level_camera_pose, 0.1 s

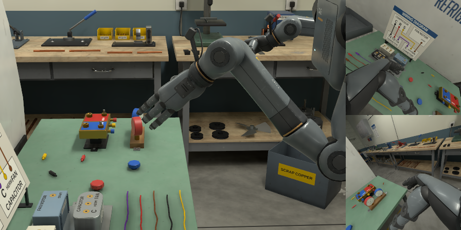R 234 382 1591, -66 64 -39, -41 12 90, 96, tips 17 -13 122, 29 106 124, 6 107 125, -18 107 121. L -30 359 1061, -33 55 76, 68 -42 60, 96, tips 17 13 122, 29 -106 124, 6 -107 125, -18 -107 121. Base. Camera 671, 0 35 94, 100 0 0
R558596648434564461459512590096t500500500i500500500m500500500r500500500 L493590515467555576568458560096t500500500i500500500m500500500r500500500 B500500500

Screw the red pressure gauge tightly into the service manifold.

L492590515467556576568457560096 B511500471
